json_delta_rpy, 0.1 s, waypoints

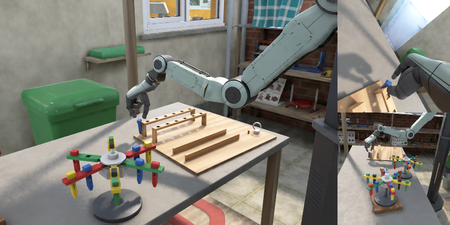R 585 515 114, 12 -6 -99, 42 91 0, 13, tips 19 34 149, 20 78 150, 8 53 90, -13 48 80. Base. Camera -681 539 582, 93 -11 -34, -13 -99 -2

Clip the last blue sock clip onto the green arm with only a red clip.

{"arm": {"position": {"x": -0.6, "y": 1.4, "z": -10.1}, "rotation": {"roll": -0.1, "pitch": -0.5, "yaw": -0.1}, "grip": 0.09, "thumb": {"thumb_x": 0.0, "thumb_y": 3.0, "thumb_z": 0.0}, "index": {"index_x": 0.0, "index_y": -1.0, "index_z": 0.0}, "middle": {"middle_x": -0.1, "middle_y": 0.0, "middle_z": 0.2}, "ring": {"ring_x": 0.0, "ring_y": -0.2, "ring_z": -0.6}}}
